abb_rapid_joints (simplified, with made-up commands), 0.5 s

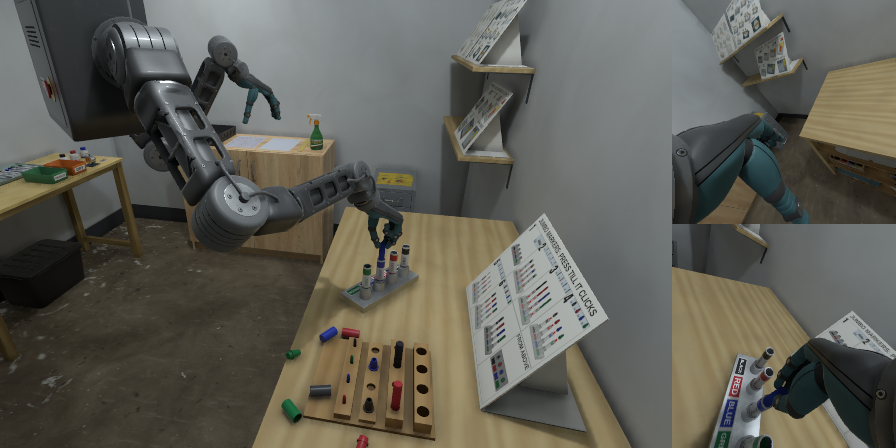R joints -4 49 -10 103 21 -60 44, 498 -437 171, -2 -1 -100, 93 -36 -1, 8, tips 16 33 124, 24 56 125, 7 57 125, -10 42 56. L joints 20 -7 -27 128 -15 -115 18, 454 70 421, 0 0 -100, -100 0 0, 96, tips 15 12 123, 21 -106 124, 4 -106 125, -13 -107 122. Torso joints 569. Camera -189 -1026 669, 59 67 -44, 76 -65 2
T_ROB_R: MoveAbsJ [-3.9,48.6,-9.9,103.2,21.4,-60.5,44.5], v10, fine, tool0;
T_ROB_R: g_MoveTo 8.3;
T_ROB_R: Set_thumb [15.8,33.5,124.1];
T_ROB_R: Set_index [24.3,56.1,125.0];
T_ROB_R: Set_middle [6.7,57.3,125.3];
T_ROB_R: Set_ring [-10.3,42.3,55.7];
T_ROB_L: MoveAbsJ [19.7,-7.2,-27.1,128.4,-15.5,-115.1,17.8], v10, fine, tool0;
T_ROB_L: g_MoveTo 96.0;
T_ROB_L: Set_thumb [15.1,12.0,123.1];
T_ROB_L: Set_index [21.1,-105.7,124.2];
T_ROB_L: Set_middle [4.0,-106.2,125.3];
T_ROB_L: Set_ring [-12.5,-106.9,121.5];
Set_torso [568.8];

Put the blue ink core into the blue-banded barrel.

T_ROB_R: MoveAbsJ [-3.5,46.0,-11.8,98.7,18.7,-56.6,44.2], v80, fine, tool0;
T_ROB_R: g_MoveTo 0.0;
T_ROB_R: Set_thumb [16.2,44.3,120.6];
T_ROB_R: Set_index [22.8,51.4,123.6];
T_ROB_R: Set_middle [6.0,51.6,123.2];
T_ROB_R: Set_ring [-10.3,42.3,55.6];
